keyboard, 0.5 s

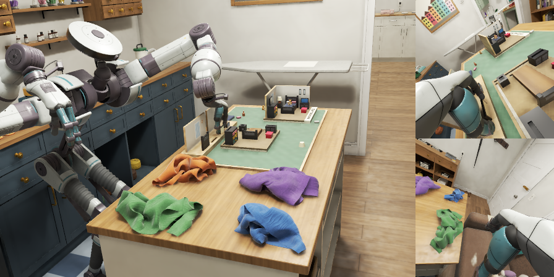R -455 370 1138, 1 100 0, 68 -1 -73, 119, tips 21 -14 152, 30 130 154, 6 130 155. L 21 611 1832, 1 100 2, -38 2 -93, 39, tips 21 -17 153, 21 -99 154, 8 -54 93. Base. Camera 670, -2 34 94, 100 7 0

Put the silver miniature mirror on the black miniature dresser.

L> x10 thumb 0 -8 0 index 1 7 0
